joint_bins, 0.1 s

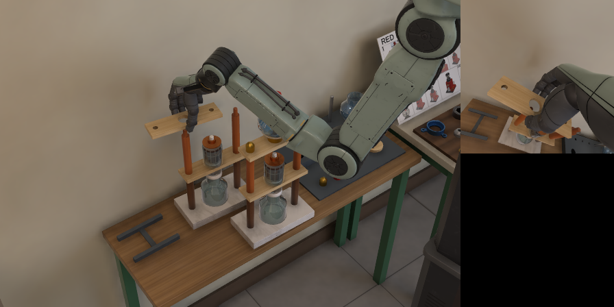R joints -16 14 106 -14 -85 35, 646 142 383, 5 15 -99, 95 -32 0, 50, tips 20 21 149, 31 90 150, 8 90 150, -13 52 67. Torso joints 838. Base. Camera -410 994 1509, 53 -51 -68, -71 -71 -2

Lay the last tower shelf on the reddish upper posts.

137 125 132 137 128 116 78 128 128 128 128 128 128 128 128 128 128 128 128 128 128 128 128
